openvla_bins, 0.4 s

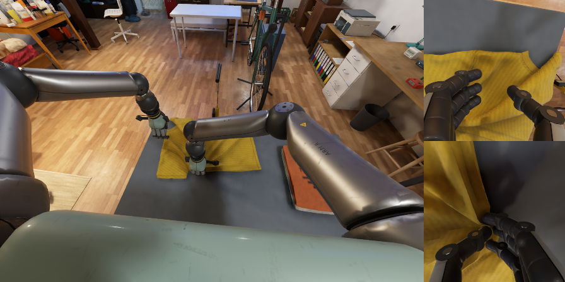R -63 154 750, 0 57 82, -9 82 -57, 0, tips 0 -13 143, 23 -7 143, 0 4 148, -23 -8 143. L -254 -52 774, 1 46 89, 10 -88 46, 37, tips 0 28 144, 23 -27 147, 0 -26 146, -23 -27 147. Base. Head 5 55. Camera 733, 0 -57 -82

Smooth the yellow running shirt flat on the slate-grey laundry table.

128 128 128 128 128 128 0 128 128 128 128 128 128 128 128 128 128 128 128 136 191 96 115 127 129 76 128 128 128 128 128 128 128 128 128 128 128 128 128 128 128 128 128
